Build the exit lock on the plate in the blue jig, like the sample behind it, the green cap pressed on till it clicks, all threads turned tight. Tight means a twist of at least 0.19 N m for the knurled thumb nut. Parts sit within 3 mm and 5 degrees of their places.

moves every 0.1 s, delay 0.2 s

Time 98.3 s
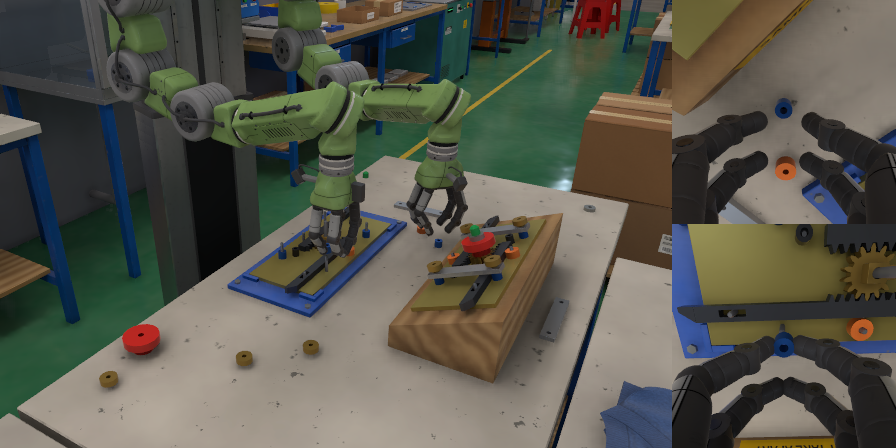C527 R500631485500600500551500586010t519487646i518513646m482505644r482494644e437581527 L552640524500600500405499469026t519521646i518479646m482479647r482521647e503582584

hold
R499500501 L500500500
R498501501500499500500 L500502500
R498503501 L500504500
R499503500 L500505500
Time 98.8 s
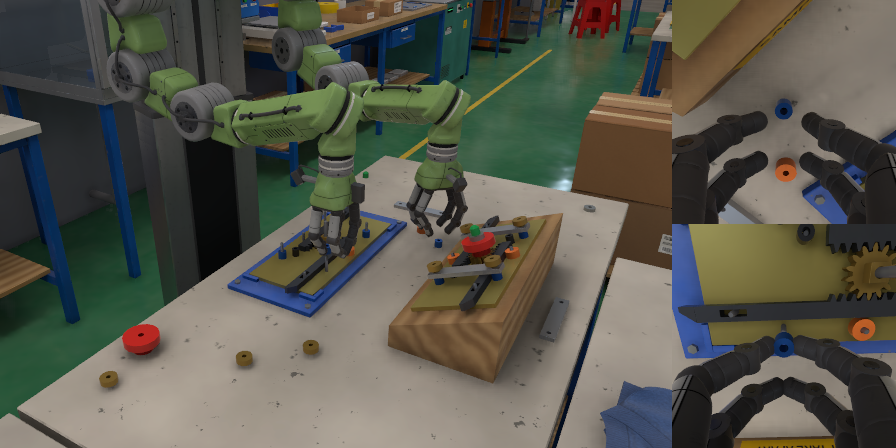C527 R500632485500600500551500586010t519487646i518513646m482505644r482494644e437581527 L552640524500600500405500469026t519521646i518479646m482479647r482521647e503582584

R499503500 L500505500
R499503500 L499505500
R499503501 L499504500
R499503501 L499504500500500499500
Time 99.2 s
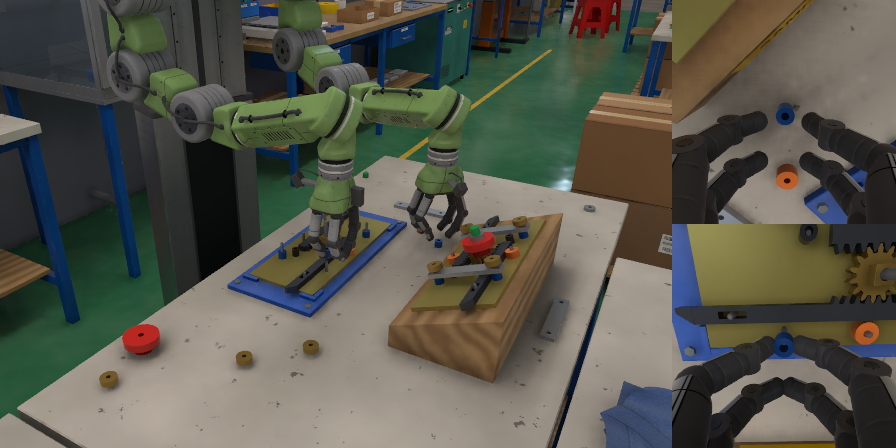C527 R500633485500600500550500587010t519487646i518513646m482505644r482494644e436582527 L552643524499600500405499469026t519521646i518479646m482479647r482521647e503583584

R499504501 L500505501
R499505501 L499505501
R500504500 L499504500t500496500i500503500m500504500r500495500
R500504500 Lt500491500i500509500m500510500r500489500
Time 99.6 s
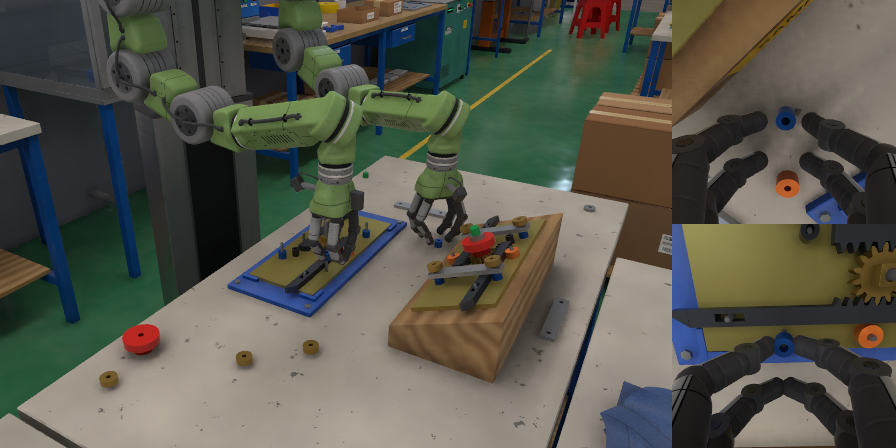C527 R500635485500600500550500587010t519487646i518513646m482505644r482494644e436582527 L552645524500600500405500469026t519521646i518479646m482479647r482521647e503584584

R499504501 Lt500498500i500503500m500504499r500496499
R499504501 Lt500500501i500500501m500501500r500498500
R499504500 Lt500497500i500499500m500503500r500496500
R499504500 L499500501t500495499i500506499m500506499r500494499
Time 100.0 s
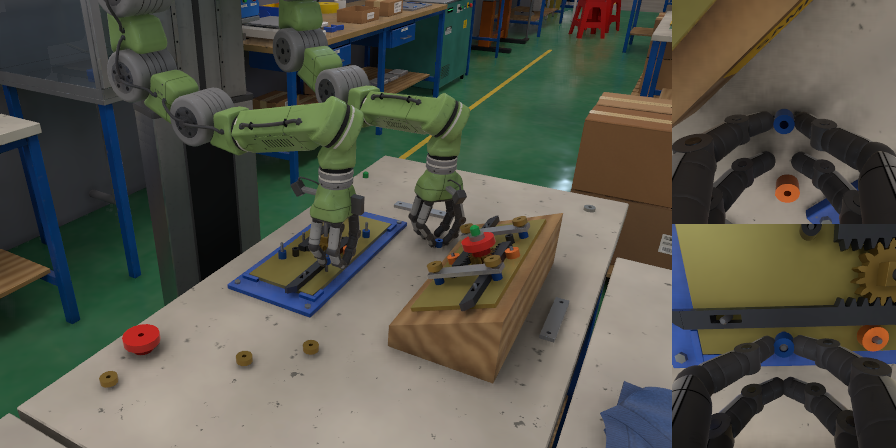C527 R500637485500600500550500587010t519487646i518513646m482505644r482494644e436583527 L552646524500600500405500469016t519516646i518484646m482485646r482515646e503584584

R499504501 Lt500498500i500501500m500501500r500499500
R499504501 Lm500501500r500499500
R499504501 Lt500495498i500506498m500506498r500493498
R499504500 Lt500489496i500514495m500513495r500486494
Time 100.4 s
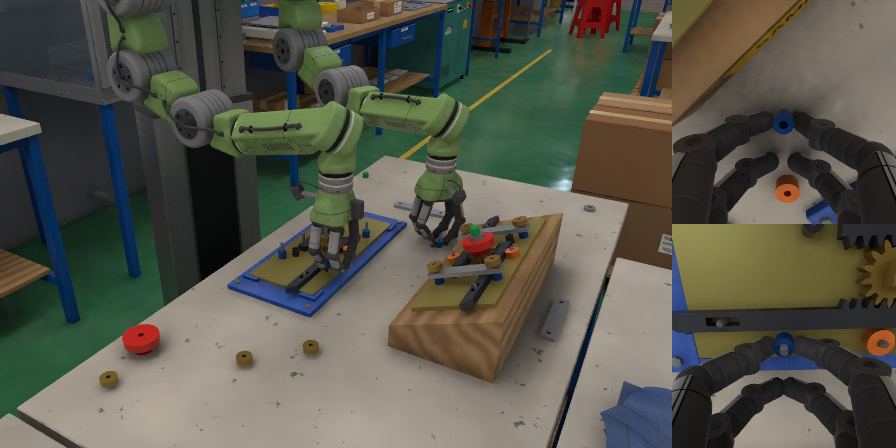C527 R500640485500600500550500587010t519487646i518513646m482505644r482494644e436584527 L552646524500600500405500469014t519514647i518484647m482488646r482512646e503584584

R499504500t500508497i501489496m500493497r500507497 Lt500487494i500518492m500517492r500483491
Rt500501500i500498500m500499500r500501500 Lm500512494r500487494
R499501501t500499500i500501500m500501500r500499500 Lt500488495i500518492m500512494
R499500501t500499500i500501500m500501500r500499500
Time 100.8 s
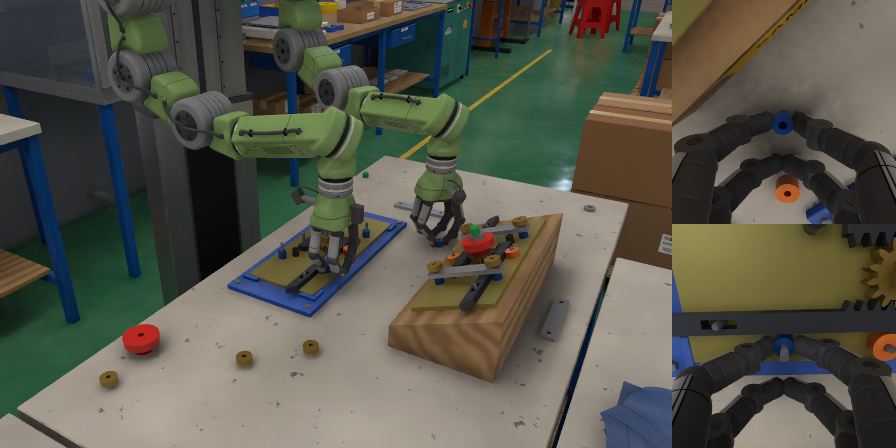C527 R500642485500600500550500587010t519487646i518514646m482505644r482493644e436585527 L552646524500600500405500469010t519512646i518486646m482494644r482505644e503584584

Rt500498499i500502499m500502499r500498499 Lt500492497i500513495m500507497r500492497
Rt500498500i500502500m500502500r500498500 Lt500495498i500507497m500502499r500498499
Rt500494500i500506500m500509501r500492501
Rt500496500i500504500m500511502r500491502 Li500507498m500503499r500497499
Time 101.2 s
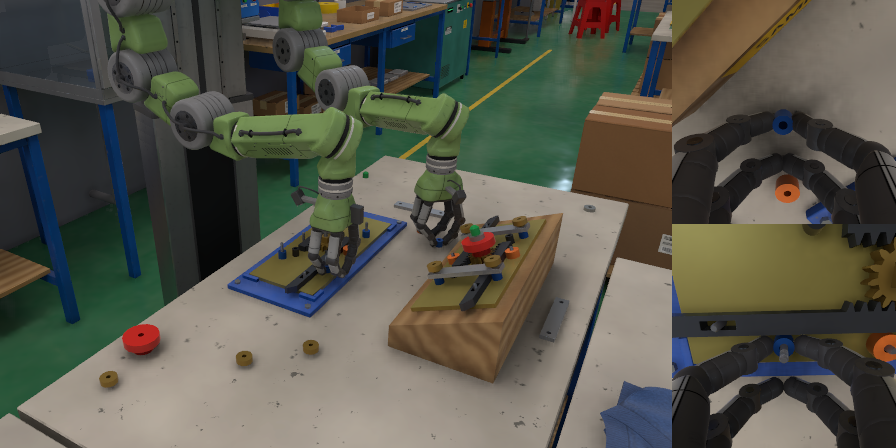C527 R500642485500600500550500587015t519485646i518516646m482507644r482491644e436585528 L552646524500600500405500469010t518512646i518486646m482494644r482505644e503584584

Rt500497500m500510502r500491502 Lt500495498
R499498500m500506501 L499498501
R499488500 L494490501500506500500
R499474500m500502500 L488480502500515500500
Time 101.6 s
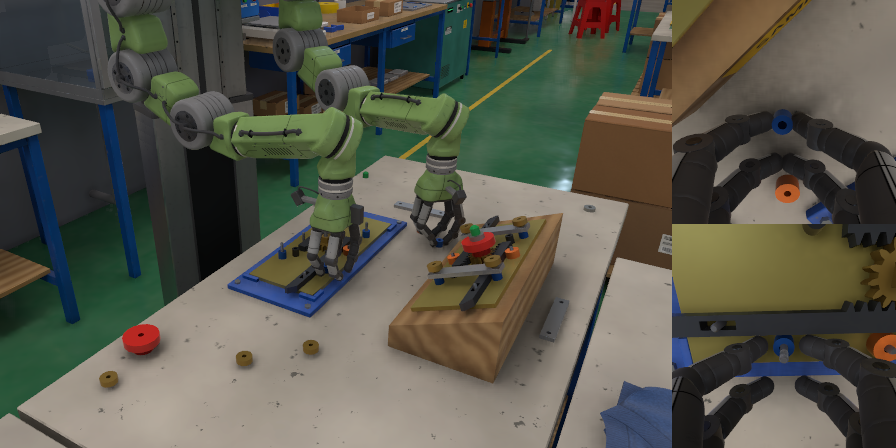C527 R500642485500600500550500587023t519480646i518520646m482517646r482483646e436585528 L552646524500600500405500469011t518512646i518485646m482493644r482506645e503584584

R493463493500503500500r500499500 L478478504500527500500t500494498i500510496m500504498r500496498
R486458483500506500500t500498500i500502500m500503500r500497500 L469481506500538500500t500493497i500512495m500506497r500494497
R478469471500509500500t500494500i500505500m500506500r500494500 L463483506501545500500t500492497i500513495m500508497r500492496
R473486463500511500500i500505500r500494500 L461484506501549501500t500490496i500514494m500509496r500491495
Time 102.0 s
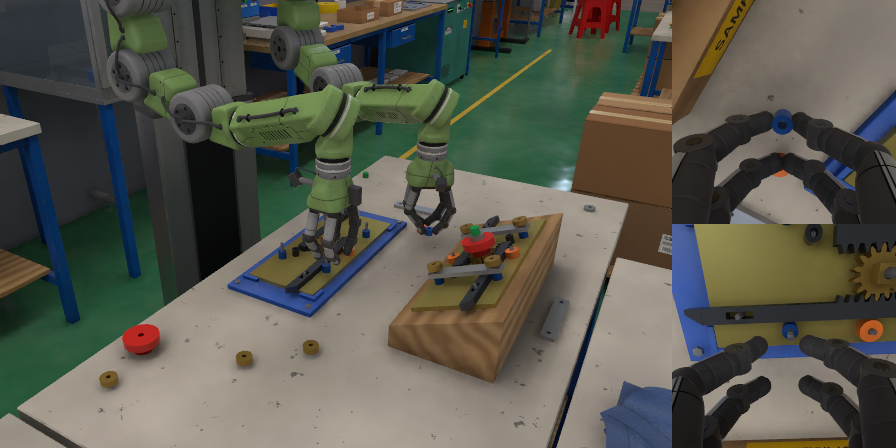C527 R498630482500600500553500585024t519480646i518520646m482520646r482481646e436582527 L545639525501600499400501499011t518512646i518485646m482493644r482506645e500583586

R476498466500510500500 L461485506501550501500t500489495i500516494m500511495r500489495
R482502475500507501500 L460486506501550501500t500488495i500518493m500512494r500488494e485504512
R490503488500504501500e498497495 L460489506501550501500e487506512
R496500497 L461493507501551501500i500517493e488505512
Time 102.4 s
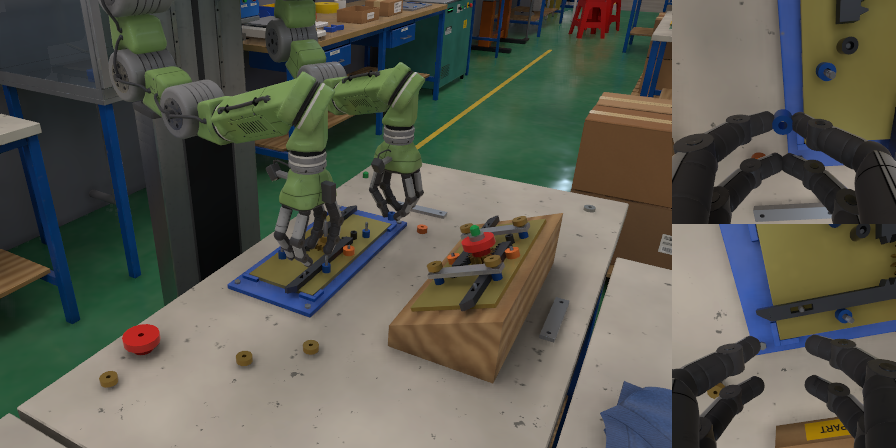C527 R488624468500600500564499577034t519474646i518525646m482525646r482475646e434578521 L529632527501600499424501565010t518511646i518486646m482493644r482505644e492584593

Re500497500 L461497507501551501500e489506512
R499499501499500500500 L460500507501550501500
R500500501 L463501506501546501500
R500500501 L468501505501540501500t500489495i500516493m500511495r500489495
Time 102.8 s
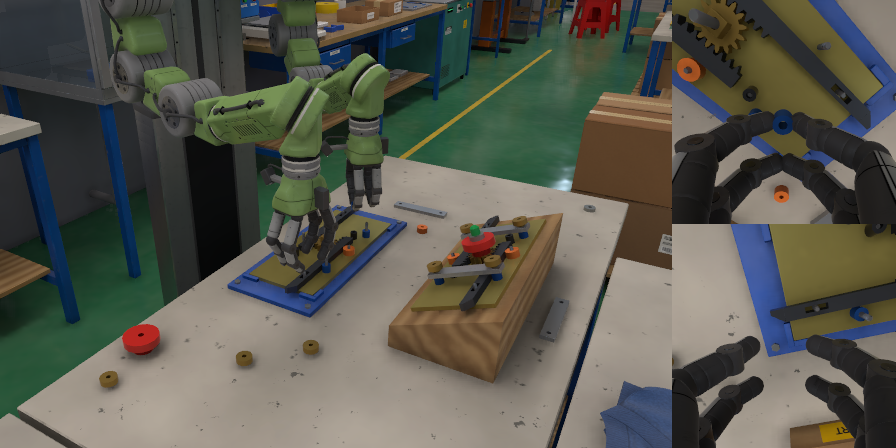C527 R487625466500600500566500575035t519474646i518525646m482525646r482474646e433577520 L512629530501600499490501600010t518512646i518486646m482494644r482505644e486587599

L475504505501532501500
L483507504500523501500
L490505502500512501500
Lt500492497i500511496m500506498r500494497
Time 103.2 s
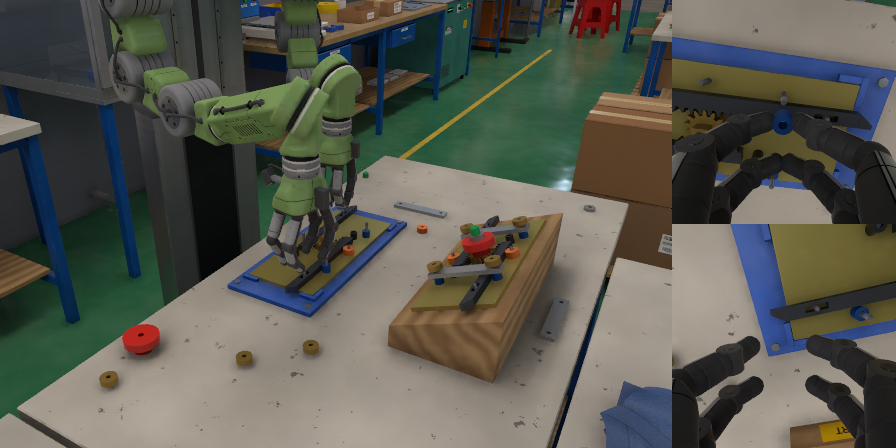C527 R487625466500600500566500575035t519474646i518525646m482525646r482474646e433577520 L500630532501600500544500590010t518512646i518486646m482494644r482505644e483589604

L499500501t500496499i500506498m500502500r500498500
L500500501500500500500
Lt500495498m500502499r500498499
Lt500495498m500502499r500498499
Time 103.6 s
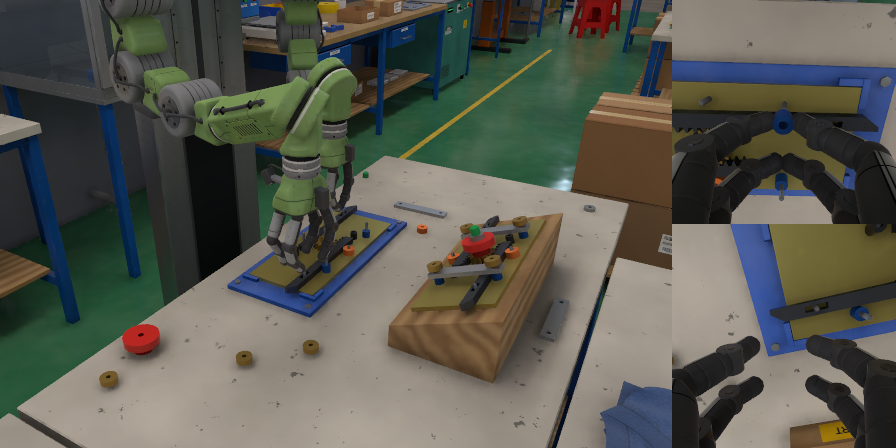C527 R487625466500600500566500575035t519474646i518525646m482525646r482474646e433577520 L498631532500600500550500587011t518512647i518486646m482493645r482506645e482590604

Li500505498m500501499r500499499
Lt500496498
R500499501
hold
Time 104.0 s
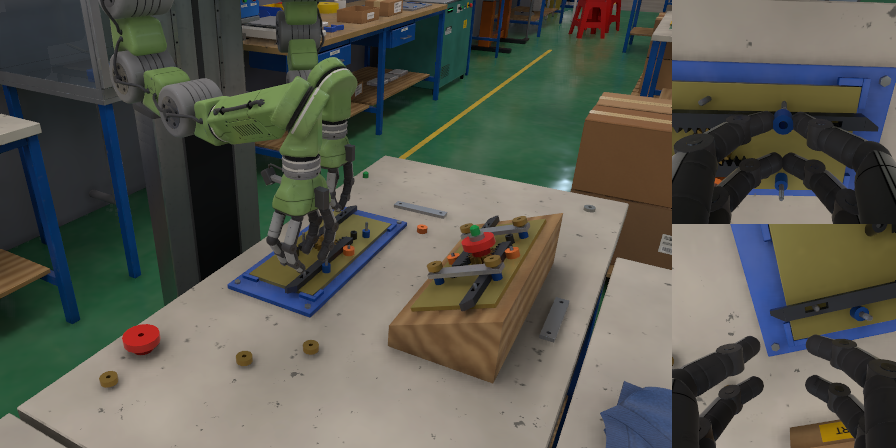C527 R487625466500600500566500575035t519474646i518525646m482525646r482474646e433577520 L498631532500600500550500587011t518512647i518485646m482492645r482506645e482590605

Lt500495498i499507498m500503499r500497499
Li499508498m500504499
Lt500494498r500496499
L499500501i499508497
L499502501i499508497
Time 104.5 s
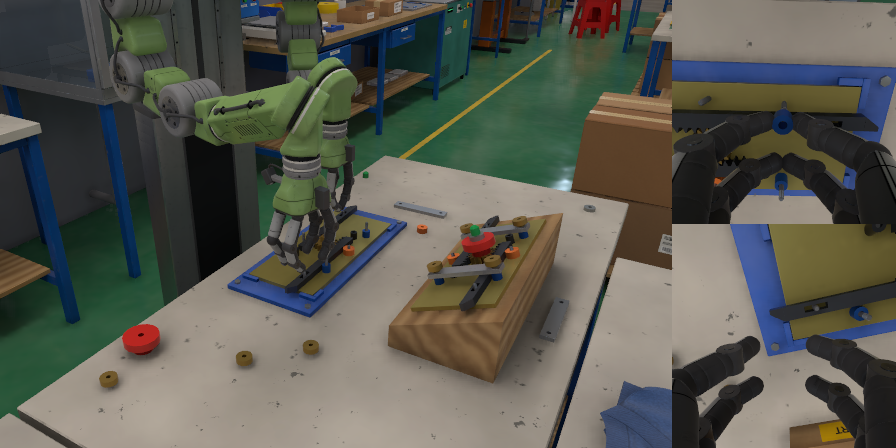C527 R487625466500600500566500575035t519474646i518525646m482525646r482474646e433577520 L498631532500600500550500587011t518512646i518485646m482492645r482506645e482590605

L500503501
L500503501t500495498i499506498m500502499r500498499
L500503501t500496498i499506498r500499499
L500503501i499506498m500501499
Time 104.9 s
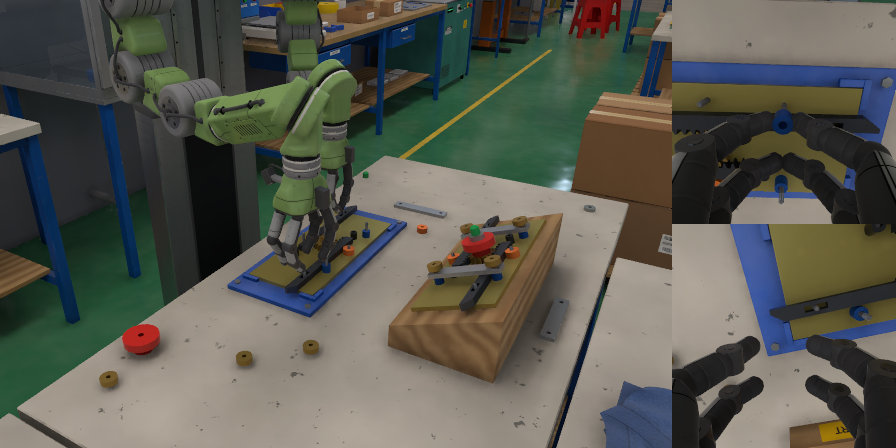C527 R487625466500600500566500575035t519474646i518525646m482525646r482474646e433577520 L498632532500600500550500587011t518512646i518485647m482493645r482506645e482591605

L499504501i499506498
L499504501i499507497m500502499r500498499
L500504501t500495498i499508497m500503499r500497499
L500504501t500494498i499508497m500504499r500496499
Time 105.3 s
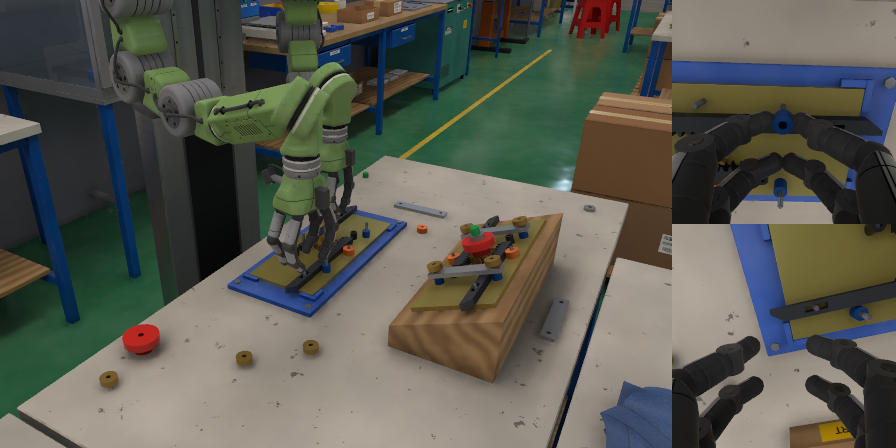C527 R487625466500600500566500575035t519474646i518525646m482525646r482474646e433577520 L498634532500600500550500587011t518512646i518485647m482492645r482506645e482592605

L499505501i499508498
L499504500i499508497
L500504500i499508497r500497498
L500505501t500495498i499507497m500503498
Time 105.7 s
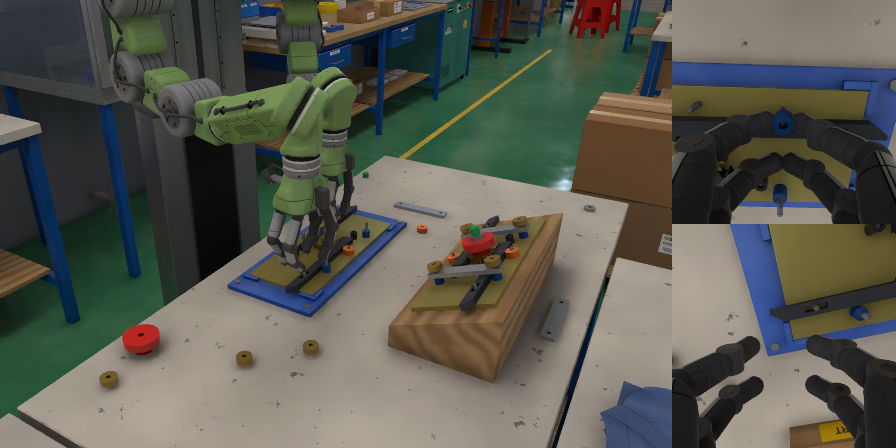C527 R487625466500600500566500575035t519474646i518525646m482525646r482474646e433577520 L498636532500600500550500587011t518512646i518485646m482493645r482506645e482593605

L499504501i499507498m500502499r500498499
L499504501i499506498
L500504501i499507497
L500504501i499507497
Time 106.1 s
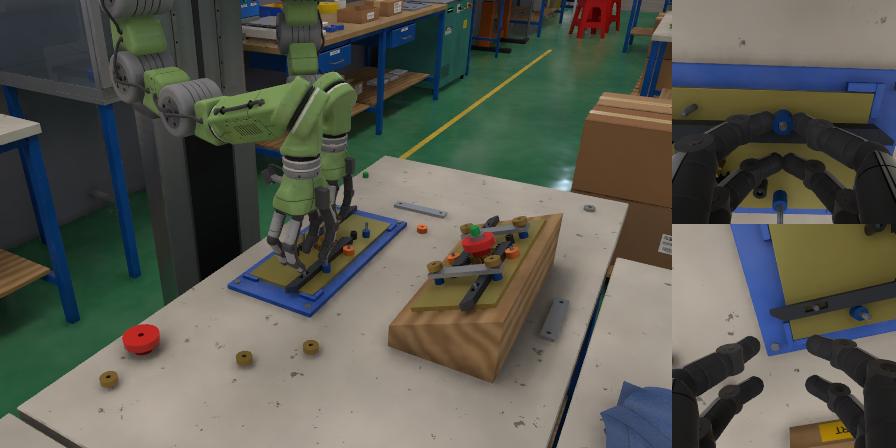C527 R487625466500600500566500575035t519474646i518525646m482525646r482474646e433577520 L498638532500600500550500587011t518512646i518485646m482493645r482506645e482594606

L499504501i499507497
L499505501i499507498
L500504501t500497499i499504499r500498499
L500502501t500499500i500501500m500501500r500499500
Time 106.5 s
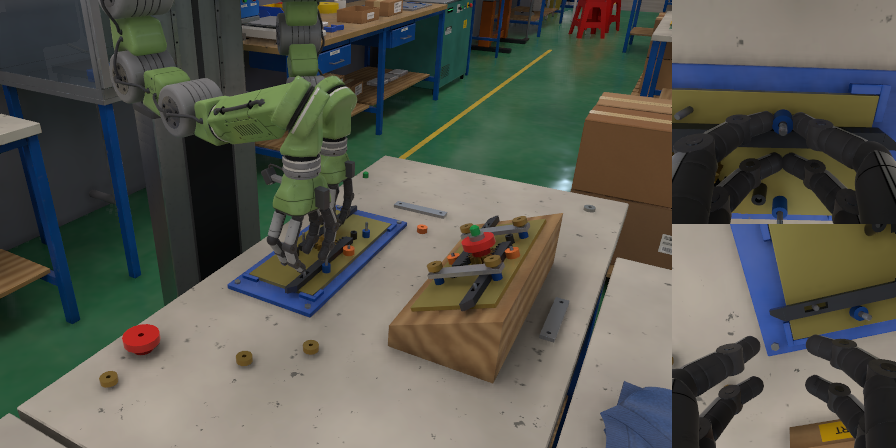C527 R487625466500600500566500575035t519474646i518525646m482525646r482474646e433577520 L498640532500600500550500587011t518512646i518485646m482492645r482506645e482595606

L499501500t500501500i500499500m500499500r500501500
Lt500502500i500499500m500498500r500502500
Lt500502500i500498500m500497500r500503500
Lt500503500i500497500m500497500r500503500
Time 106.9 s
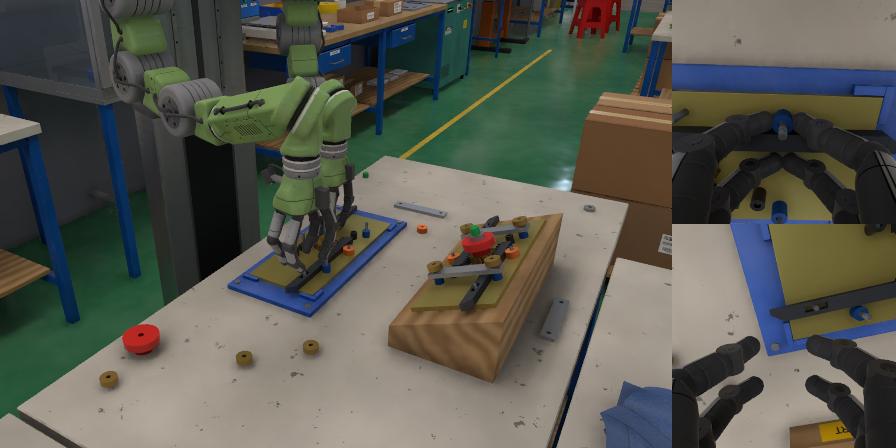C527 R487625466500600500566500575035t519474646i518525646m482525646r482474646e433577520 L498642532500600500550500587013t518513647i518484647m482492645r482506645e482595606

Lt500505500i500494500m500492501r500510501
Lt500505500i500494500m500492501r500510501
Lm500493501r500509501
L500499501m500495501
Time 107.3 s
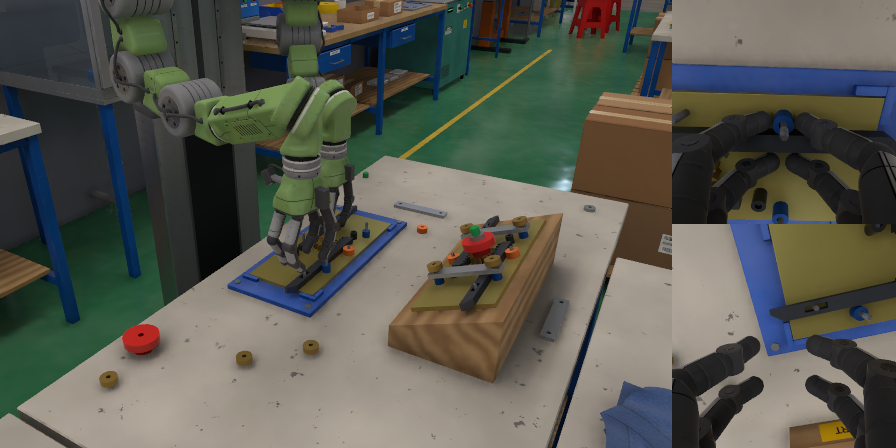C527 R487625466500600500566500575035t519474646i518525646m482525646r482474646e433577520 L498642532500600500550500587019t518517647i518481647m482488645r482511645e482595606

L500493501
L500484501i500501500
L499474501i500502500
L499467501t500502500i500501500m500498500r500503500
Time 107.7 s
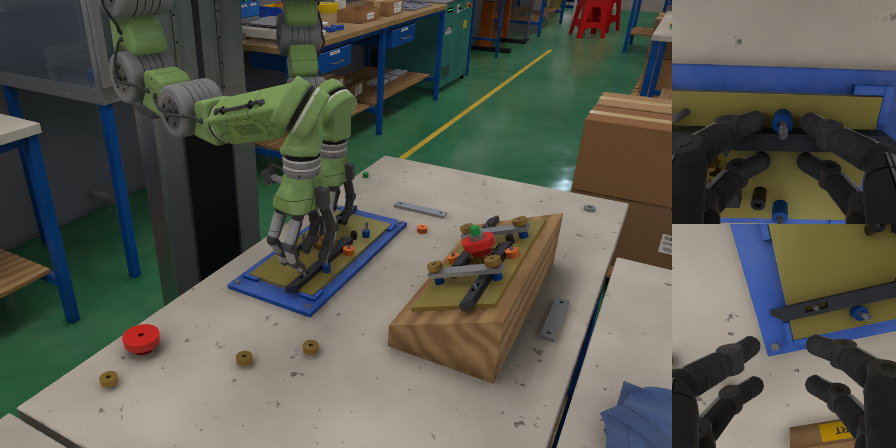C527 R487625466500600500566500575035t519474646i518525646m482525646r482474646e433577520 L498641532500600500550500587027t518520647i518477647m482481646r482519646e482595606

Re500501499 L499471501t500508500i500495500m500492500r500508500e501479497
L500480501t500513500i500489500m500487500r500513500
L500489500t500516500i500484500m500484500r500516500
Li500488500m500488500
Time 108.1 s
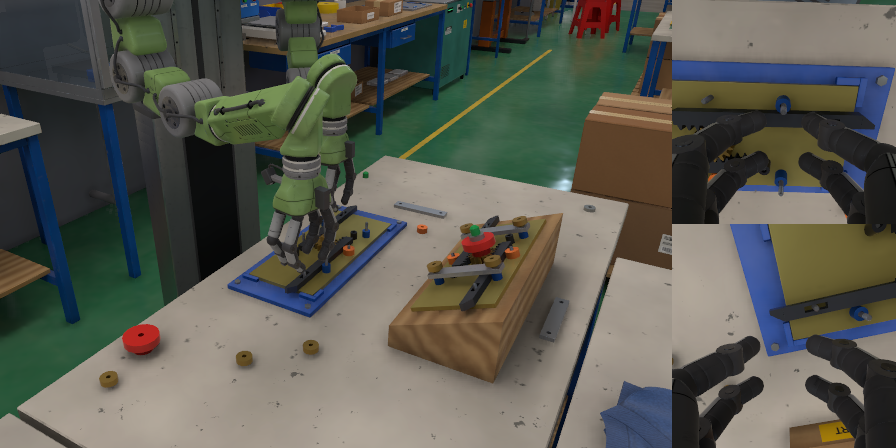C527 R487625466500600500566500575035t519474646i518525646m482525646r482474646e433577520 L498629532500600500550500587029t518522647i518478647m482478647r482522646e482588605

hold
hold
hold
Lt500504501i500496501m500495501r500504501
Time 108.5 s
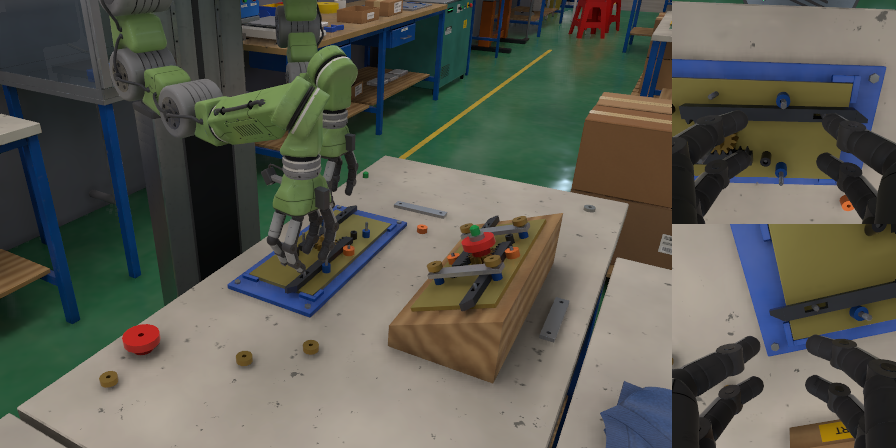C527 R487625466500600500566500575035t519474646i518525646m482525646r482474646e433577520 L498626532500600500550500587059t518538647i518463647m482463647r482537646e482586604

Lt500514503i500485503m500485503r500515503
Lt500523502i500473502m500473502r500527502
Lt500527500i500469499m500470499r500530500
Lt500522497i500477497m500477497r500523497
Lt500513497
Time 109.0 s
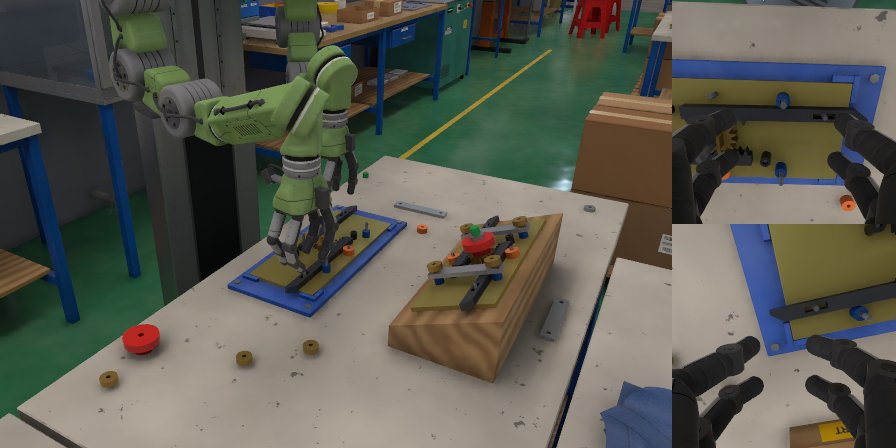C527 R487625466500600500566500575035t519474646i518525646m482525646r482474646e433577520 L498626532500600500550500587087t518551649i518449650m482449650r482551649e482586604

Lt500506498
hold
hold
hold
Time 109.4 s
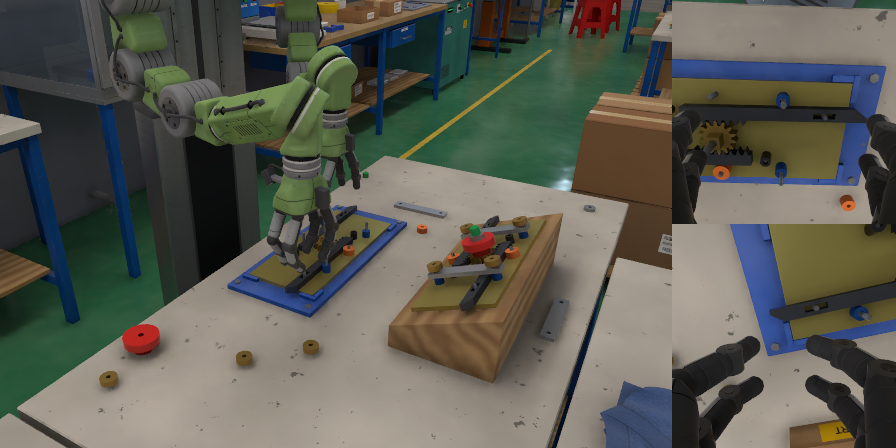C527 R487625466500600500566500575035t519474646i518525646m482525646r482474646e433577520 L498626532500600500550500587126t518573647i518427647m482426647r482573647e482586604

R506489506500496500500 L512493500t500494500i500504500m500504500r500495500
R514479513500492500500 L526486499i500505500m500505500
R524473520500486500500e506493501 L542486500t500495500r500495500e509487488
R533471527500480500500 L555491501t500496500i500504500m500504500r500495500
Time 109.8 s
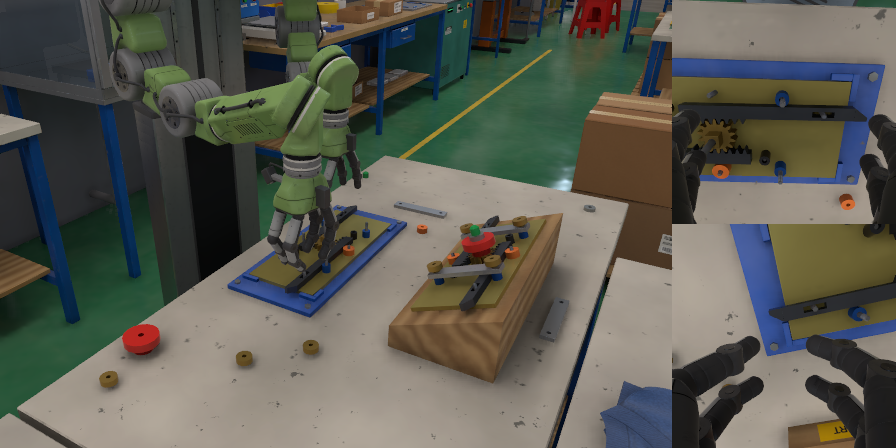C527 R488623467500600500564500577035t519474646i518525646m482525646r482474646e434576520 L500625532500600500550500587126t518573647i518427647m482427647r482573647e483585604

R539469531500476500500 L563493503i500504500m500504500r500495500
R541469533500475500500 L566493507i500504500m500504500r500495500
R541468533500475500500 L565493516500499499500t500498500i500504500m500504500r500496500
R541467534501475500500 L561494525500496499500t500497500i500504500m500504500r500496500
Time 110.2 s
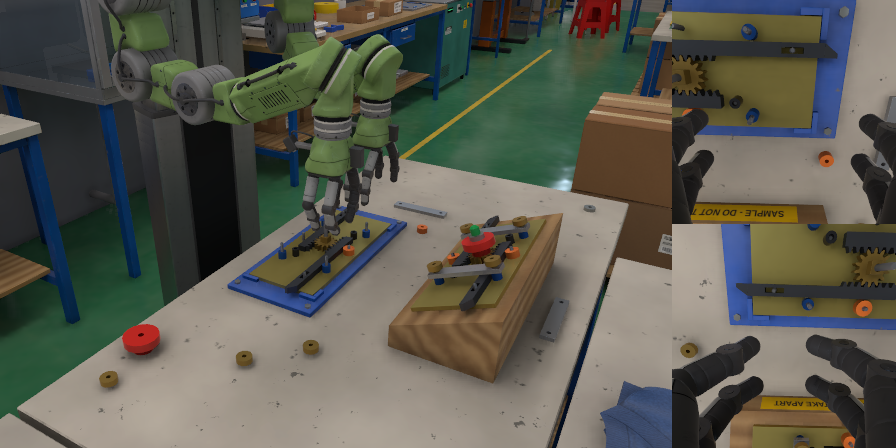C527 R501611478500600500541500591035t519474646i518525646m482525646r482474646e441570522 L522621532499600500550500587116t518566647i518434647m482433647r482565647e488581597

R540467534501475500500 L555493537500487498500t500497500i500504500m500504500r500495500
R539468534500476500500 L549493546500476498500t500497500i500504500m500504500
R536471530500478499500 L543493552500465499500t500497500i500504500m500504500r500495500
R531476526500480499500 L539493556500458499500t500497500i500504500m500504500r500495500
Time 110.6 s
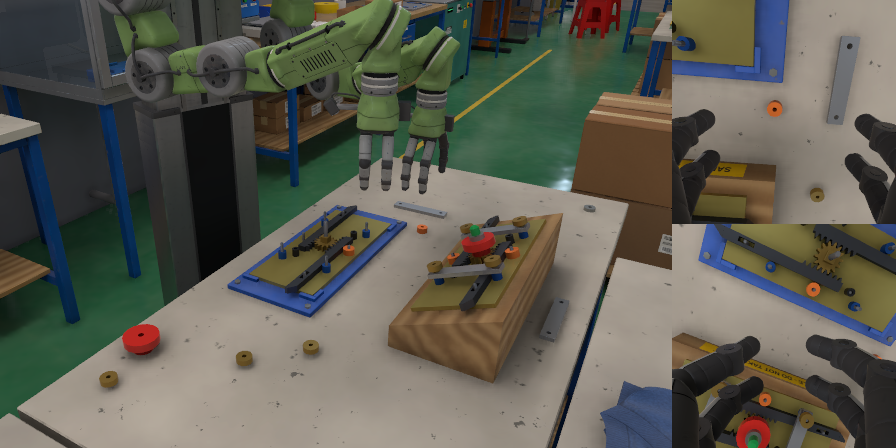C527 R520597492499600500504500600035t519474646i518525646m482525646r482474646e453557525 L549618542499600500542500591108t518562647i518439647m482438647r482560647e498579594

R523483520500485499500 L536493557501454499500t500497500i500504500m500504500r500495500
R516490514501489499500 L535493558501452499500t500497500i500504500m500504500r500495500
R508495507 L534492558501450499500t500496500i500504500m500504500r500495500e517495511
L533492558501448499500t500496500i500504500m500504500r500495500
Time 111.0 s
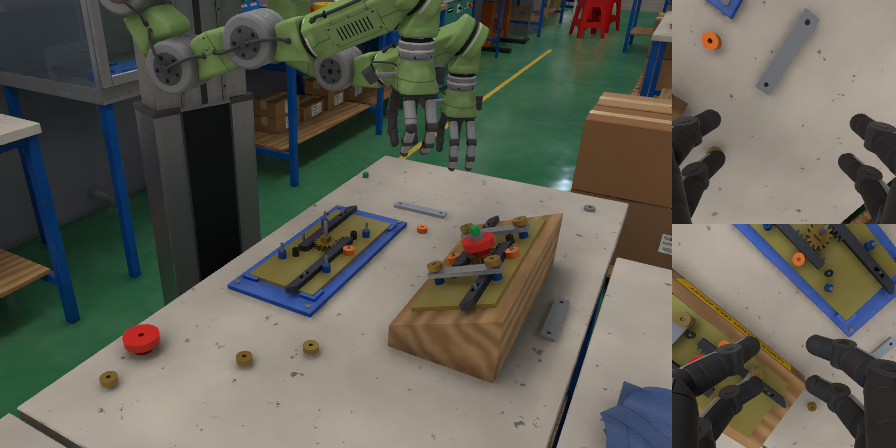C527 R534587504499600499474500597035t519474646i518525646m482525646r482474646e464546528 L568615566499600499484501599100t518559647i518443647m482443647r482554647e502575600

R498500499500500499500 L533492558501445499500t500496500i500504500m500504500r500495500
L533491557501444499500t500496500i500504500m500504500r500495500e524489513
L532491555501443499500t500496500i500504500m500504500r500495500e529491514
Re501501499 L531491553501442499500t500496500i500504500m500504500r500495498e529487515
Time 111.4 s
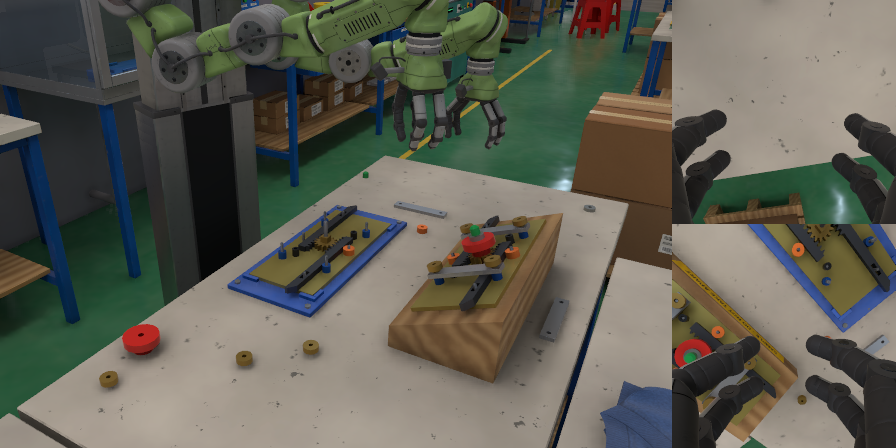C527 R536586505500600500470500595035t519474646i518525646m482525646r482474646e466545528 L583613591499600499419500559091t518554647i518448647m482447647r482549647e510571606

L531491551501442499500t500496500i500504500m500504500r500495496
L531491549501443499500t500497500i500504500m500504500r500495494
L531491547501443499500t500497500i500504499m500504499r500496493
L531490546501443499500t500496500i500505498m500504498r500496493e533482519
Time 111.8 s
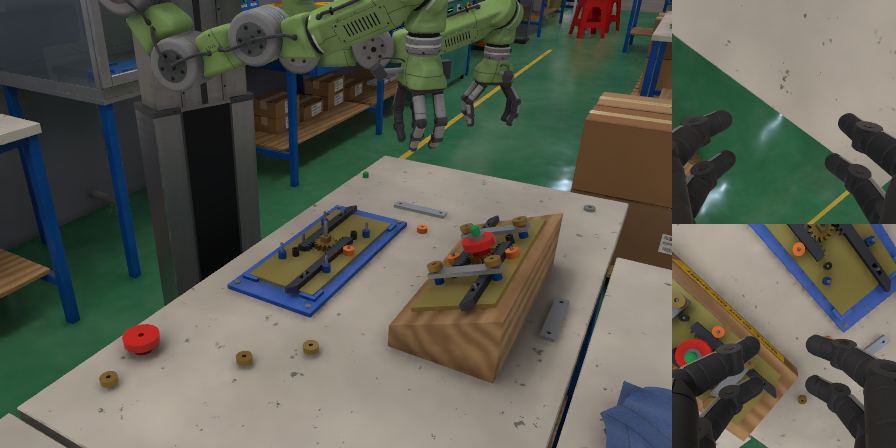C527 R536586505500600500470500595035t519474646i518525646m482525646r482474646e466546528 L597609614499600499403499477082t518549647i518452647m482452647r482542645e522564613

Re502497500 L531491545501443499500i500505496m500505496r500496493e534486520
L530491542501444498500t500496497i500505493m500506493r500495493e532487521
L528491537502448498500t500495495i500504493m500505493r500495494
L524493531501455499500t500495493i500504493m500504493r500495496
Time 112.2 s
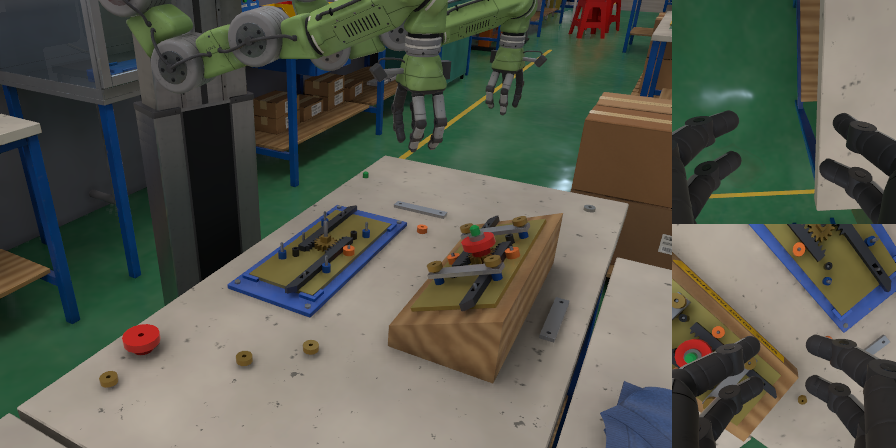C527 R536587505500600500470500595035t519474646i518525646m482525646r482474646e465546528 L611606635498600499453498412071t518545647i518458645m482457645r482536636e537555622

L518496523501466498500t500495493i500504493m500504493r500496498
L511500516501477498500t500496494i500505494m500504494r500495500
L505500508501488499500t500496494i500505494m500505494r500495500
L501499502501496499500t500496495i500505497m500505497r500495500
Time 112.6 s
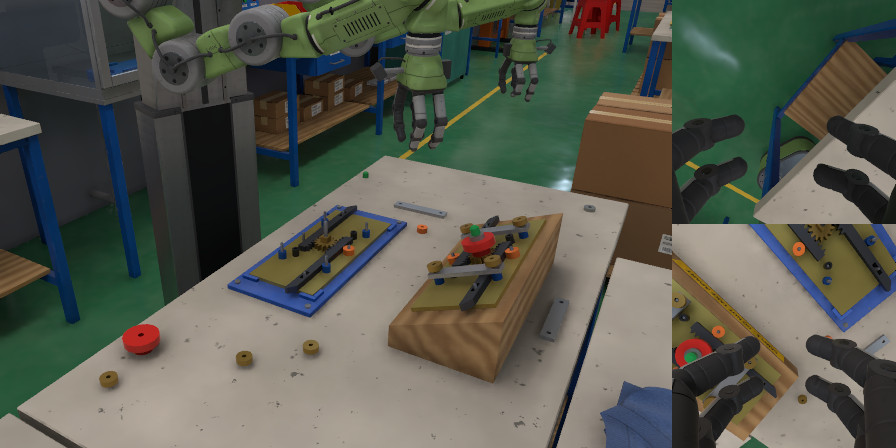C527 R536586505500600500470500595035t519474646i518525646m482525646r482474646e465546528 L622604649499600499517499402059t518539640i518464636m482464636r482530630e548546629

Lt500496495i500504498m500505498r500495500
Lt500496496i500505499m500504499r500495500
R498499501 Lt500496498i500505500m500505500r500495500
Lt500496499i500505500m500505500r500495500
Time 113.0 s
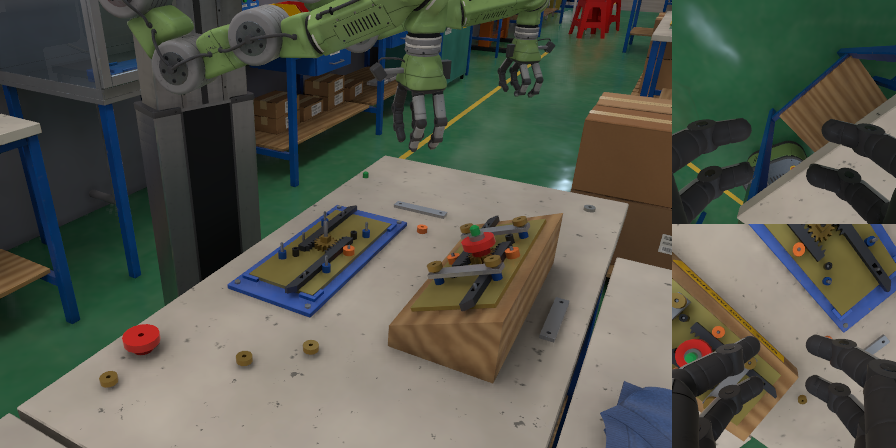C527 R536586505500600500470500595035t519474646i518525646m482525646r482474646e465546528 L624604651499600500528500404047t518533633i518470631m482470631r482525630e549545630

L498498499t500497500i500505500m500505500r500495500
Lt500494500i500505500m500505500r500495500
Li500505500m500505500r500495500
L498498500t500495500i500505500m500505500r500495500
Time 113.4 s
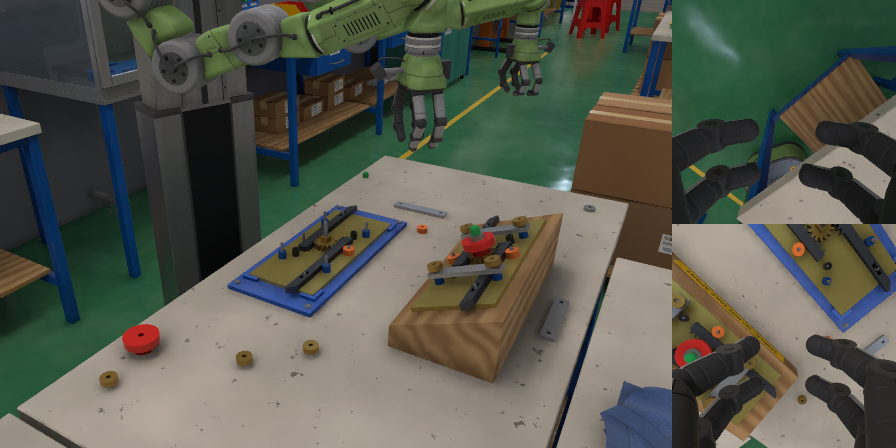C527 R536586506500600500470500595035t519474646i518525646m482525646r482474646e465546528 L624604651500600500528500404037t518529630i518476630m482476631r482519630e549545630

Lt500496500i500505500m500505500r500495500
Lt500495500i500505500m500505500r500495500
Lt500495500i500505500m500505500r500497500
Lt500495500i500505500m500505500 B502499494
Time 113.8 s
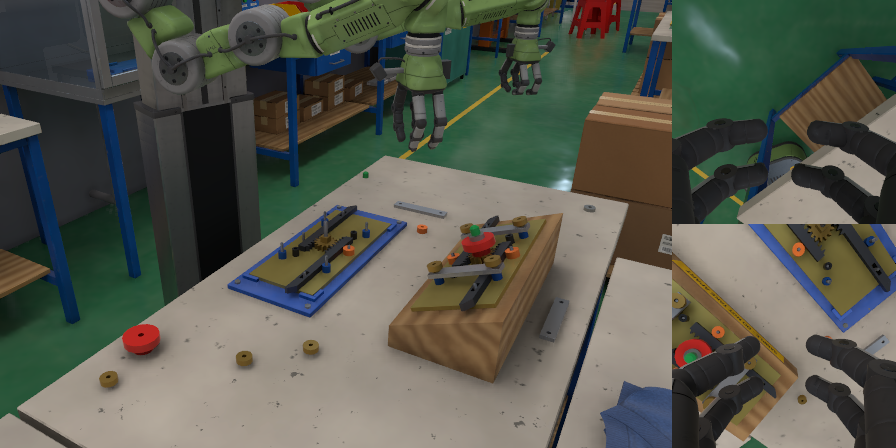C527 R536586505500600500470500595035t519474646i518525646m482525646r482474646e465546528 L624604651500600500528500404025t518523631i518481630m482481630r482513630e549545630

Lt500495500i500505500m500505500 B505497484
Lt500495500i500504500m500505500 B509494473
R498500497500500500500 Lt500495500i500503500m500503500 B512492462
Lt500495500 B515490452
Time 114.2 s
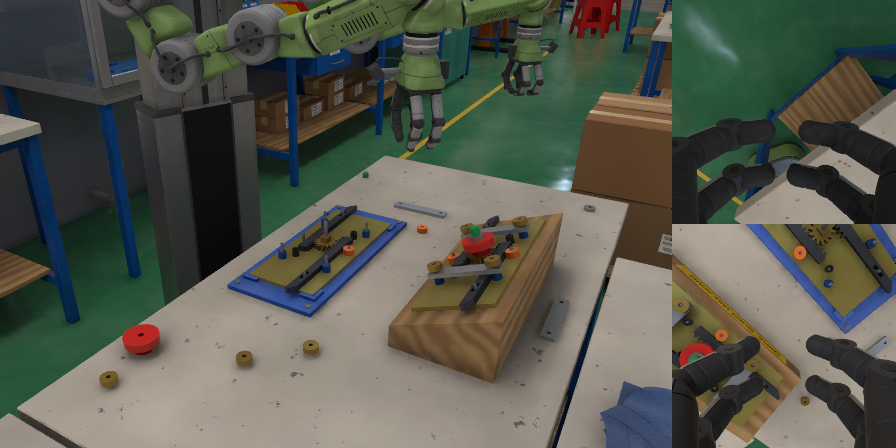C527 R535586503500600500472500596035t519474646i518525646m482525646r482474646e464546526 L625604646500600500526500403014t518516631i518487630m482487631r482510630e550545627

Lt500499499i500503499m500503499r500497499 B518488443
Lt500497498i500506497m500506497r500494497 B520486436
Lt500499500i500500501m500500501r500500501 B522485430
Li500498501m500498501r500502501 B523484426
